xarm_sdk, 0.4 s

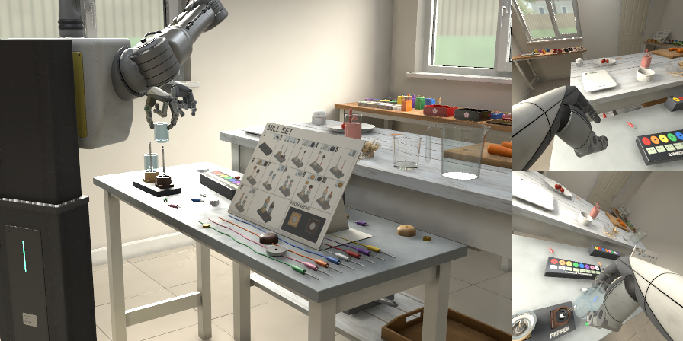R 467 -4 235, -2 -1 -100, 28 -96 0, 42, tips 14 21 134, 26 80 135, 7 80 135, -11 47 60. L 746 56 242, -25 -43 -87, -87 49 1, 16, tips 15 -28 134, 16 -74 136, 6 -47 80, -11 -43 71. Base. Camera -1281 -1116 529, 89 39 -22, 40 -92 0
right.set_servo_cartesian([467.2, -3.8, 235.1, 179.9, 1.5, 16.1])
right.set_gripper_position(346)
right.move_thumb(13.8, 21.3, 133.7)
right.move_index(25.9, 79.5, 135.2)
right.move_middle(6.7, 79.8, 135.1)
right.move_ring(-10.6, 46.8, 60.4)
left.set_servo_cartesian([746.3, 55.7, 241.6, 179.6, -29.9, -118.9])
left.set_gripper_position(127)
left.move_thumb(14.9, -28.4, 134.2)
left.move_index(16.2, -73.7, 135.9)
left.move_middle(6.5, -46.5, 79.6)
left.move_ring(-10.7, -43.2, 71.0)
base.move(0.0, 0.0, 0.0)

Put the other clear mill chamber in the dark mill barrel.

right.set_servo_cartesian([477.7, -0.7, 214.6, 180.0, 1.3, 16.2])
right.set_gripper_position(221)
right.move_thumb(13.8, 43.6, 128.7)
right.move_index(24.5, 68.6, 133.2)
right.move_middle(6.5, 68.8, 132.0)
right.move_ring(-10.6, 46.9, 60.4)
left.set_servo_cartesian([746.4, 55.6, 241.4, 179.6, -30.0, -118.9])
left.set_gripper_position(123)
left.move_thumb(15.0, -28.1, 134.2)
left.move_index(16.0, -73.3, 135.8)
left.move_middle(6.3, -46.7, 79.6)
left.move_ring(-10.8, -43.2, 71.0)
base.move(0.0, 0.1, 0.0)
